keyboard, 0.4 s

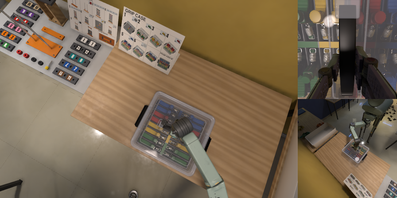R 138 936 51, 0 100 0, 45 0 89, 23. Base. Camera 1090, 0 97 24, 100 0 0

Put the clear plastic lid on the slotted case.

> f1 z23
